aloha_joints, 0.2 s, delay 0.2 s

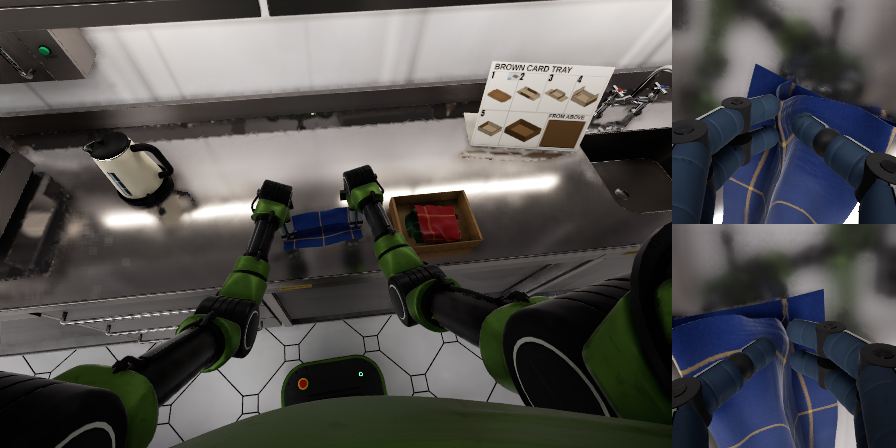R joints -9 19 67 -6 -61 -167, 587 -144 41, -25 1 -97, -97 4 25, 8, tips 0 -14 145, 12 10 146, -12 11 146. L joints -17 19 67 -14 -63 -147, 573 82 41, -24 -5 -97, 95 22 -24, 8, tips 0 14 145, 12 -11 147, -12 -11 146. Torso joints 840. Base. Camera 100 -10 928, 48 -7 -88, -15 -99 0
[-0.289, 0.333, 1.161, -0.242, -1.103, -2.561, 0.06, 0.000, 0.014, 0.145, 0.012, -0.011, 0.147, -0.012, -0.011, 0.146, -0.157, 0.333, 1.163, -0.098, -1.057, -2.914, 0.06, 0.000, -0.014, 0.145, 0.012, 0.010, 0.146, -0.012, 0.011, 0.146, 0.840, 0.000, 0.000, 0.000]

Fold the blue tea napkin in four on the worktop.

[-0.293, 0.310, 1.193, -0.241, -1.111, -2.564, 0.39, 0.000, 0.033, 0.146, 0.012, -0.032, 0.147, -0.012, -0.033, 0.147, -0.161, 0.305, 1.203, -0.102, -1.062, -2.909, 0.40, 0.000, -0.033, 0.145, 0.012, 0.033, 0.147, -0.012, 0.033, 0.146, 0.840, 0.000, 0.000, 0.000]
